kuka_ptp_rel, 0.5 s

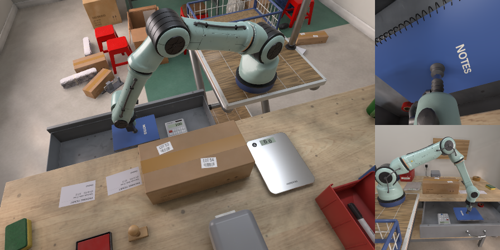R joints 75 60 -11 91 18 31 -85, 268 -640 92, 0 1 -100, 20 98 1, 0. Camera 913 -503 926, -58 10 -81, 26 96 -7

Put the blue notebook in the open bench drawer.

PTP_REL {A1 1.36, A2 7.53, A3 1.94, A4 -4.02, A5 -0.22, A6 -3.86, A7 0.28}
